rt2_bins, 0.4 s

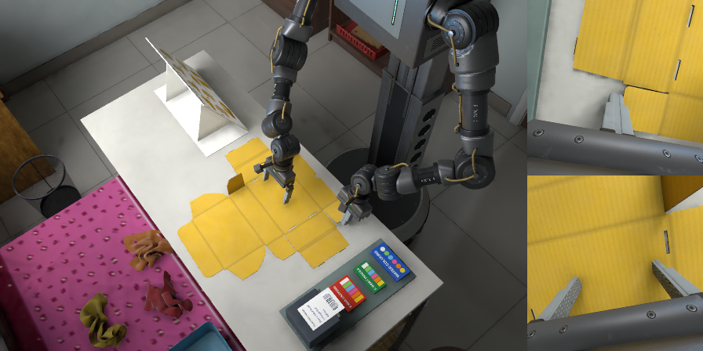R 513 23 17, 25 1 -97, 3 -100 0, 109. L 397 262 18, 32 0 -95, -1 -100 0, 0. Base. Camera 961 822 1522, -25 -49 -84, -83 55 -7

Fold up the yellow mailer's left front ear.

0 128 128 128 128 128 128 0 127 107 160 128 128 128 254 128 128 128
